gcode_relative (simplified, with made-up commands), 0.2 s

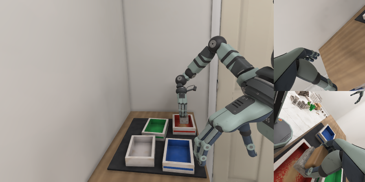R 352 -415 118, -1 1 -100, 17 99 1, 61, tips 13 4 105, 17 77 105, 3 77 105, -10 72 102. L 432 296 331, 0 0 -100, -100 0 0, 81, tips 13 10 103, 18 -89 104, 3 -89 105, -11 -90 102. Base. Camera 579 604 547, 4 -96 -26, -100 -3 -7

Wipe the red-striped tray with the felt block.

T1 G91 G1 X1.7 Y1.7 Z-15.8 A-0.1 B-0.2 C0.8 S45.8
